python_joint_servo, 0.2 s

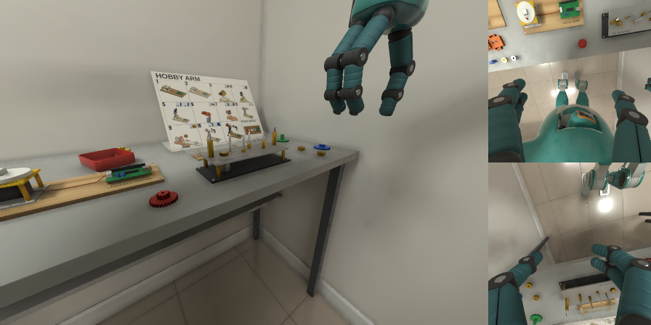R joints 63 98 -11 139 112 -99 -24, 328 -288 935, 0 0 -100, 0 100 0, 73, tips 0 -50 146, 12 39 141, -12 39 141. L joints 145 56 -69 107 -53 102 0, 362 47 1106, 0 0 -100, 0 -100 0, 126, tips 0 75 145, 12 -74 147, -12 -74 147. Torso joints 374. Base. Camera 179 -38 937, 86 -38 -34, -40 -91 0
right.servo_j([1.097, 1.706, -0.186, 2.424, 1.957, -1.727, -0.427])
right.gripper.move(0.073)
right.move_thumb(0.000, -0.050, 0.146)
right.move_index(0.012, 0.039, 0.141)
right.move_middle(-0.012, 0.039, 0.141)
left.servo_j([2.538, 0.970, -1.197, 1.862, -0.921, 1.783, 0.005])
left.gripper.move(0.126)
left.move_thumb(0.000, 0.075, 0.145)
left.move_index(0.012, -0.074, 0.147)
left.move_middle(-0.012, -0.074, 0.147)
torso.move(0.374)
base.move(0.000, 0.000, 0.000)

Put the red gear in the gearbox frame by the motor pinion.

right.servo_j([1.164, 1.620, -0.260, 2.435, 1.908, -1.763, -0.367])
right.gripper.move(0.054)
right.move_thumb(0.000, -0.041, 0.141)
right.move_index(0.012, 0.027, 0.131)
right.move_middle(-0.012, 0.027, 0.131)
left.servo_j([2.519, 1.008, -1.191, 1.900, -0.919, 1.784, -0.001])
